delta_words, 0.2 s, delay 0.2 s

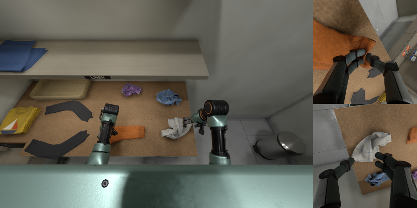R 202 646 260, -17 98 9, -98 -18 9, 49, tips 0 -34 146, 12 32 146, -12 32 146. L -327 752 215, -37 85 -38, -59 -53 -61, 0, tips 0 10 146, 12 -7 146, -12 -5 147. Base. Head 0 58. Camera 1618, 0 85 53, 100 0 0

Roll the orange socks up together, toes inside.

R right 1 down 1 away 1 tipaway 0t500500500i500500500m500501500 L right 14 up 2 away 13 tipnear 10 cw 1 tipleft 11t500474485i500519490m500521489 B500500500 E500500
